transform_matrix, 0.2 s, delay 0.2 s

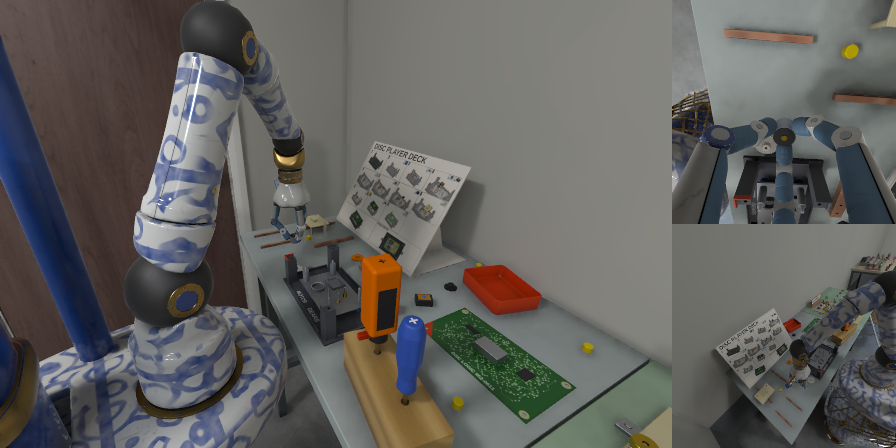R 393 234 68, 0 1 -100, 80 -60 0, 19, tips 0 -17 146, 15 9 146, -16 10 146. Base. Camera 15 -443 437, 56 73 -40, 79 -61 0
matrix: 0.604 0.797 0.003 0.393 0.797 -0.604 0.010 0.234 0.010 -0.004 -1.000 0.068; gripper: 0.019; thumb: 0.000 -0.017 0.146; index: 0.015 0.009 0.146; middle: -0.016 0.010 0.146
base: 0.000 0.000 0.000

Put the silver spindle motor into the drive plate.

matrix: 0.363 0.932 0.001 0.369 0.932 -0.363 0.006 0.146 0.006 -0.001 -1.000 0.093; gripper: 0.004; thumb: 0.000 -0.009 0.142; index: 0.005 0.003 0.140; middle: -0.006 0.003 0.141
